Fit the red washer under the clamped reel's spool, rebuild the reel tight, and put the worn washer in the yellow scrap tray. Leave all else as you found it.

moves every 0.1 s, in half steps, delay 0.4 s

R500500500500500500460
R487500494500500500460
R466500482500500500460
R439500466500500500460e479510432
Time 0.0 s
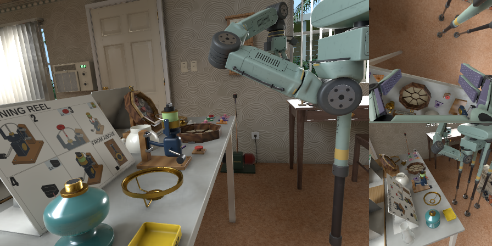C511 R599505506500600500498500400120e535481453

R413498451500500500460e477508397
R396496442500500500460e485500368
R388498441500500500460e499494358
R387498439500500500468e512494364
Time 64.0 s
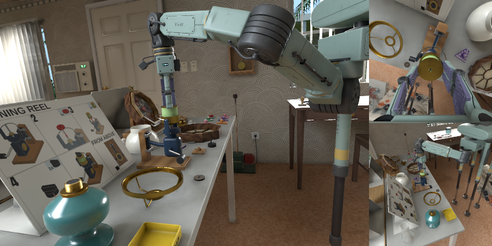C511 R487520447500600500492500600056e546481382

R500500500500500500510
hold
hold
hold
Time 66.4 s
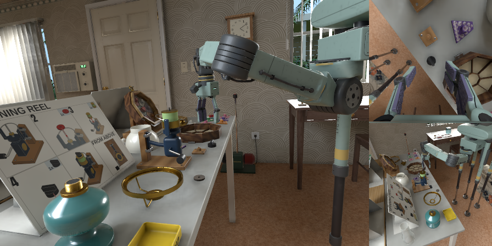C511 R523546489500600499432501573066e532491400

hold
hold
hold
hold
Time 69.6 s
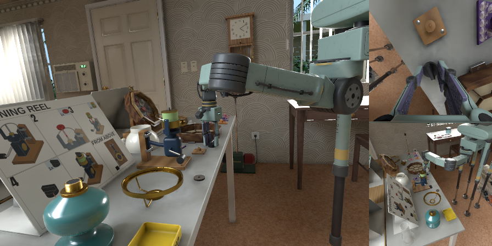C511 R524568490500600500427500568032e529500400

R490384488500474500500e522450491
R483382479500464498500
R475386469498458498500
R464388460498454500500
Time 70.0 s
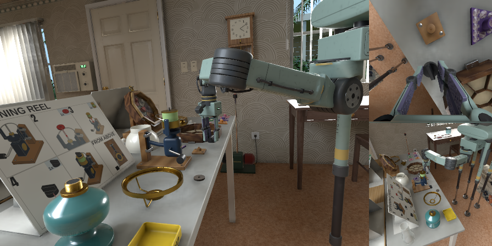C511 R524561490500600500425500566032e530496400

R452400447500454500500
R442416434500456500500
R434434422498456500500e527480470
R427450415498456500500
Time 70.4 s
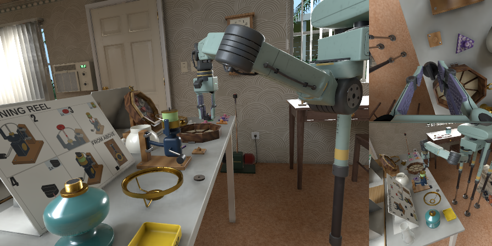C511 R520535486500600500411500545032e536484397

R420468410498454500500
R420484410500456502500
R427496415500456502500
R442510432498458502500
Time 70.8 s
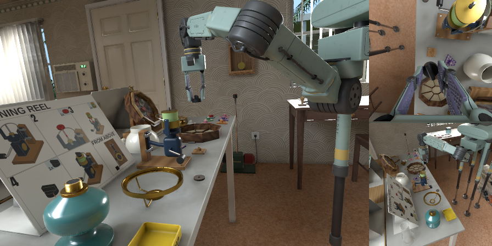C511 R509516472500600500401500513032e544476391

R461516455498464502500
R478518474498474502500
R491514490500486500500
hold
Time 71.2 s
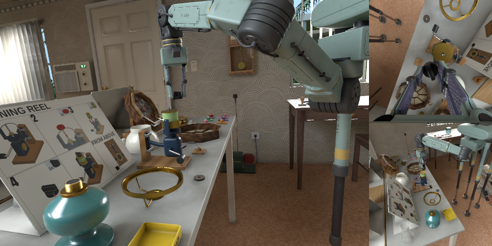C511 R492512453501600501402501480032e548475386

hold
hold
R500508500
R498516502
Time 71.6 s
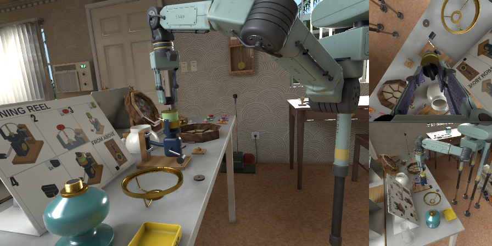C511 R486515446500600500408500460032e548475384

R498520502
R500518500500504500500
R502510500500518500500
R500504500500538500500
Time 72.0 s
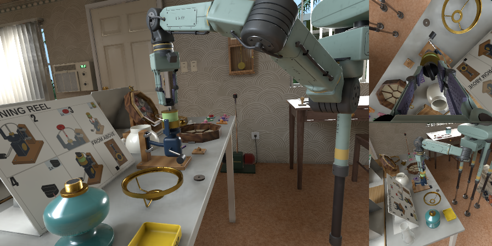C511 R486516446500600500408500460032e548476384

R500500500500570500500e487528496
R500500500500600500500
R500500502500612500500
R502500502502614500500
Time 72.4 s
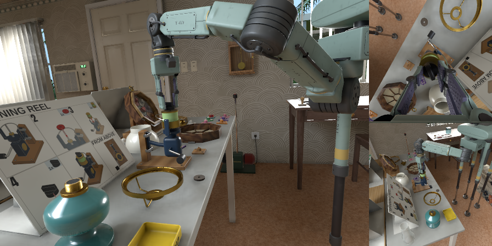C511 R486519447500600500405500469032e548477383

R502500500502616500500
R502500500500616500500
R502500500500618500500
R502500500502618500500e496508497
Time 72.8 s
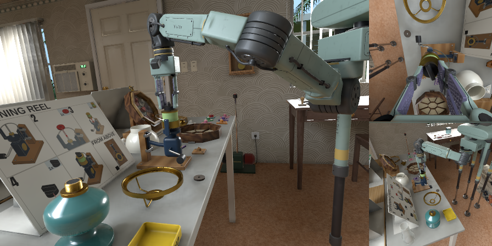C511 R486519447500600500409500541032e544483383

R502500500500616500500
R504500501500614500500e502496498
R504500501500618498500
R504500501500618498500e504496499
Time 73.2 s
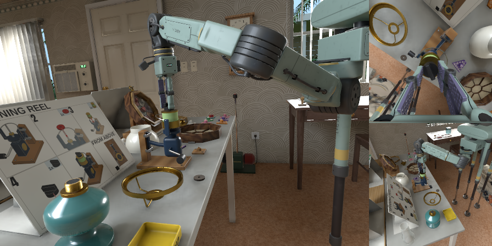C511 R486519447500600500474500596032e541489382

R504500499500614498500e504494499
R504500499500614498500
R502500498500618498500e502498498
R502500498500616498500
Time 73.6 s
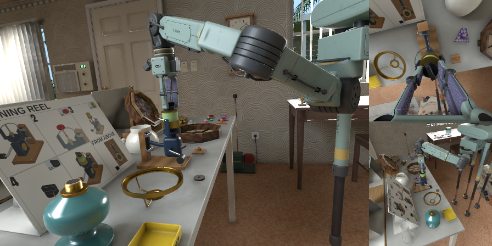C511 R486519447500600500557501582032e541490382

R502500498500614498500e504494499
R502500498500616498500e502494500
R502500498500616500500
R502500498500614500500e500500500
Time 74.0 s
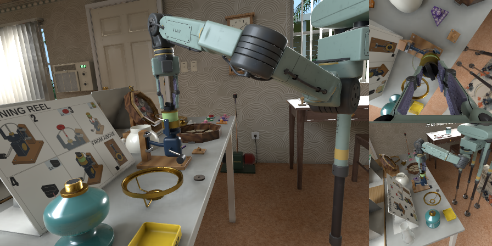C511 R486519447499600500599501510032e542489382

R500500498500616500500
R500500498500618500500e504492501
R500500498500616500500e502492500
R500500498500616500500
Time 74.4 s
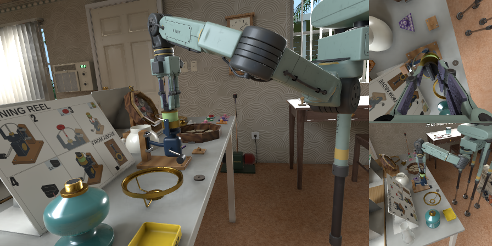C511 R486519447500600500573500431032e541490382

R500500498500616500500
R500500500500610500500e500500502
R500500500500568500500
R500500498500524500500
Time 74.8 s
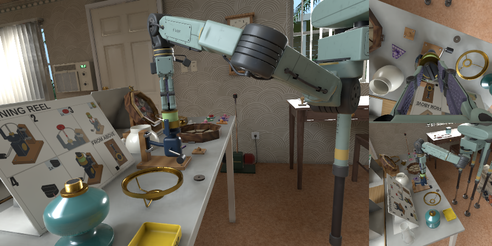C511 R486519447500600500494500400032e542489382

hold
hold
R500502500500450500512e508482499
R502502500500400500500
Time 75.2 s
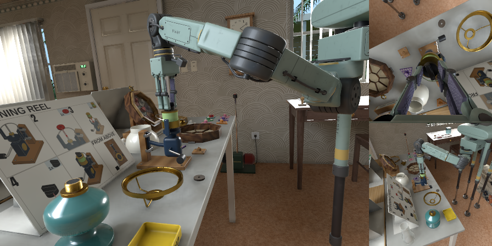C511 R486519447500600500436500423032e541490382

R502500500500382500500
R500500500500380500500
R500500500500382500500
R500500500500382500500
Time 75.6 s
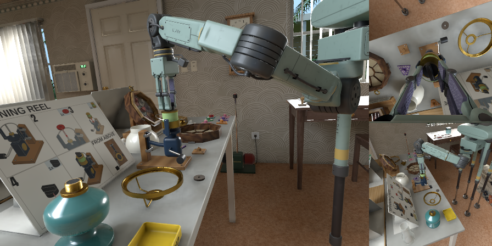C511 R486520446500600500457500410037e542489382

R500498500500382500500e508484501
R500500500500380500500e502496500
R500500500500382500500e498504500
R500500500500382500500e500500500
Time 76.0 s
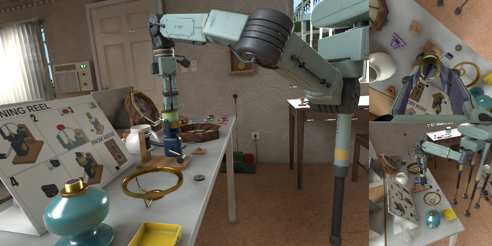C511 R487520447500600500543500410045e545483382

R500500500500380500500e500500500
R500500500500382500500e502498500
R500500500500382500500e500500500
R500500500500382500500e500498500
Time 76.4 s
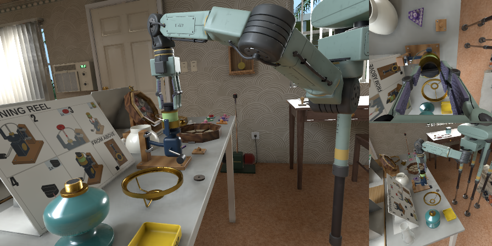C511 R486520446500600500598500478045e546481382

R500502500500382500500e498502500
R500500500500382500500e500498502
R500500500500382500500e500500502
R500500500500382500500e496504501
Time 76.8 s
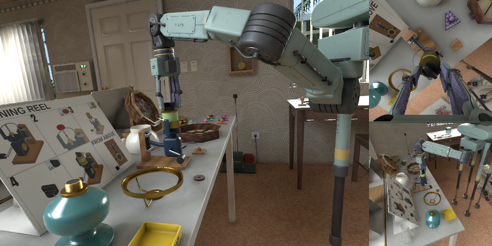C511 R487520446500600500578500562045e546480382

R500500500500380500500e498502500
R500500500500380500500e498500500
R500500500500380500500e500498502
R500500500500382500500e500500502
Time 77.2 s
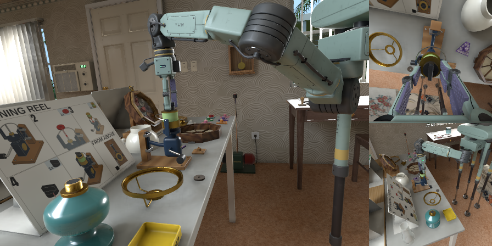C511 R487520446500600500501500600045e546480382

R500500500500380500500e502498500
R500500500500384500500e504492503
R500500500500380498500e502496500
R500500500500388500500
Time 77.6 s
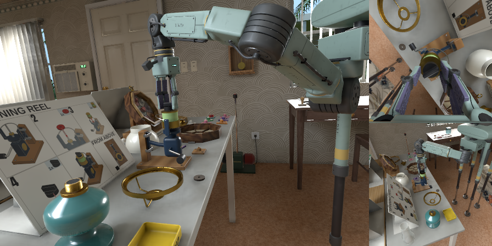C511 R486520447500600500422500563045e546481382

R500502500500430500500
R500500500500474500500
R500500500
hold
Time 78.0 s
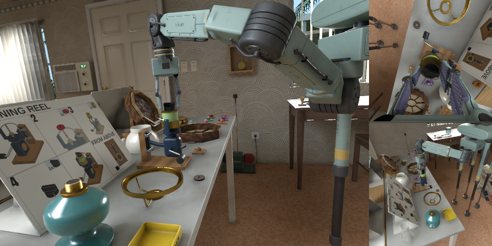C511 R486520447500600500402500480045e547480383

R500500500500510500484
R500500500500550500500
R500500500500594500500e483534495
R500500500500616500500
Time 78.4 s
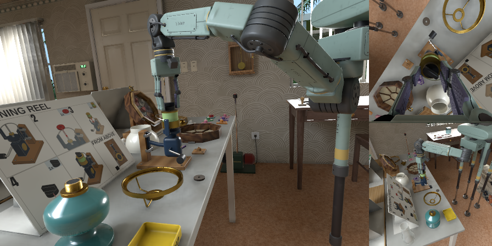C511 R486520447500600500408500460045e548477383

R502500500500618500500
R502500500500618500500
R502500500500618498500
R502502500500622498500
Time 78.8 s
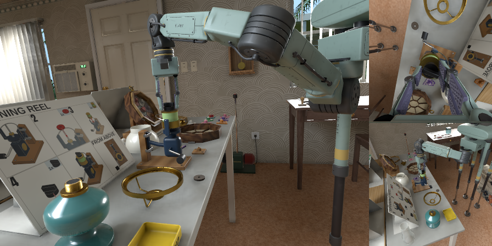C511 R486520446500600500400500507037e546481382

R502502500500618500500e496508499
R504502501500618500500
R504502501500618500500e502498498
R504502499500618498500
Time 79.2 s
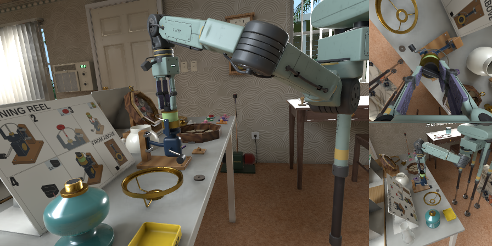C511 R486520446500600500443500582036e542488382

R502502498500620498500e498504500
R502502498500622500500e500496500
R502502498500620500500
R502502498498620500500e502496500
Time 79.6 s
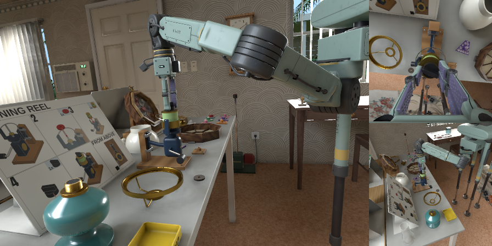C511 R486520447499600500527500596036e542489382

R502502498498618500500
R502502498498620500500e504494499
R502502498500620500500e504492499
R502502498500618500500
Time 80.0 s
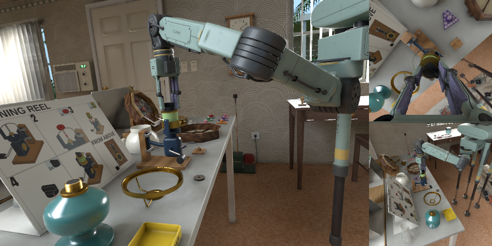C511 R486520447500600501593500537036e541490382

R500502498500618500500e500500500
R500502498500618500500
R500502498500620500500e504492499
R500502498500618500500
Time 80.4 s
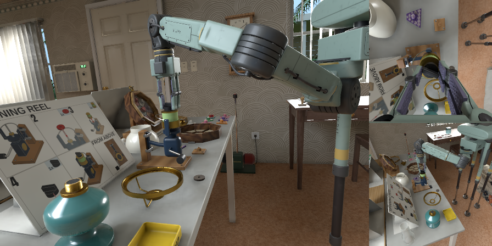C511 R486520447500600500587500451036e542489382

R500502498500618500500
R500502500500620500500e498504500
R500502500500610500500e504492499
R500502500500572500500
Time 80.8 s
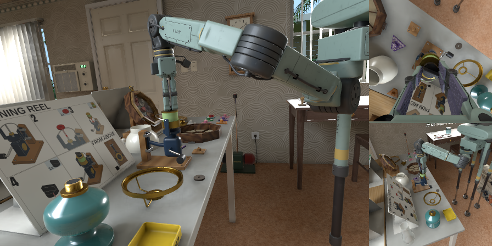C511 R486520447500600500517500401036e542489382

hold
R500502500500504500500
hold
hold
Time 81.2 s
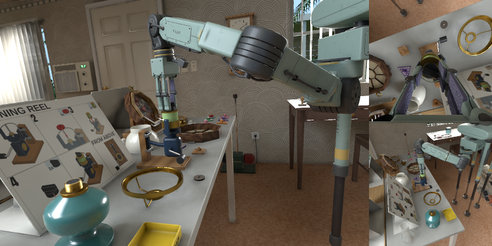C511 R486520446500600500439500421036e541490382

R500502500500450500510
R500502500500400500508
R500500500500380500500
R502498500500382500500
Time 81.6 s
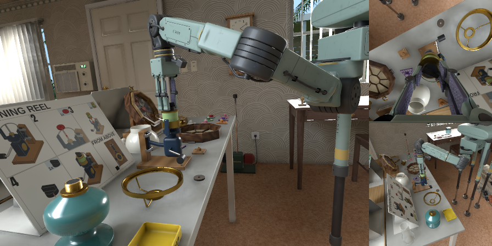C511 R486520446500600500435500424036e541490382

R500498500500382500500e518464503
R500500500500380500500
R500500500500380500500e510482502
R500498500500382500500e504494501
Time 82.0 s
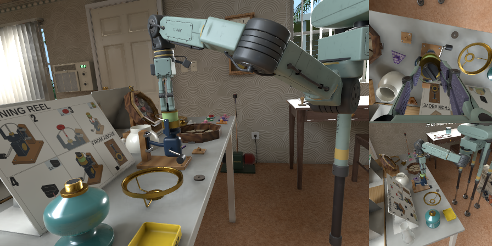C511 R486520447500600500499500400045e543487382

R500500500500380500500e498506498
R500500500500380500500
R500500500500382500500e498502500
R500498500500382500500
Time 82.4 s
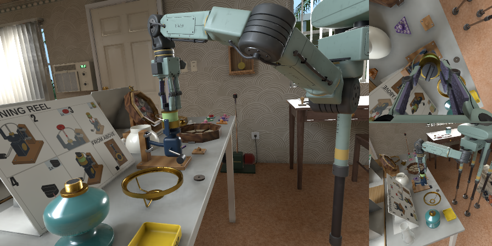C511 R487520446500600500577500437045e546480382

R500500500500382500500e498504500
R500500500500382500500e500500500
R498500500500380500500e498506500
R500500500498378500500e502496500
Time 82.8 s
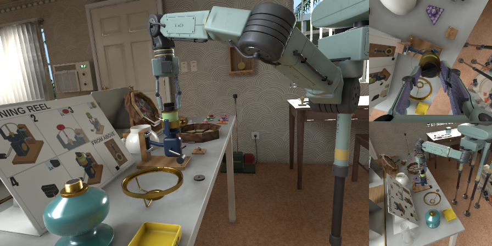C511 R487520447500600500598500521045e546480382

R500500500500380500500e498502500
R500500500500382500500e498502500
R500500500500382500500e498506500
R500500500498382500500e500498502
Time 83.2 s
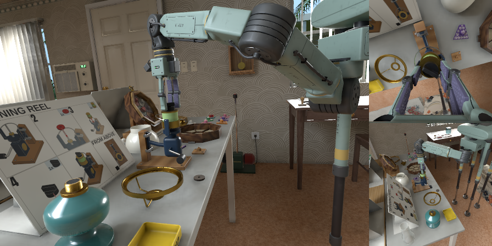C511 R486520446500600500545500589045e546480382

R500500500500380500500e500500500
R500500500500378500500e502496500
R500500500500382500500e500500500
R500498500500380500500
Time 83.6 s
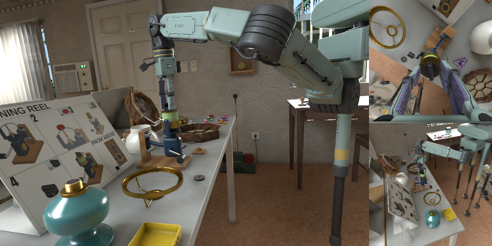C511 R486520446500600500459500591045e546481382

R500500500500382500500e506486503
R500500500500390500500e500498502
R500500500500430500500
R500500500500474500500
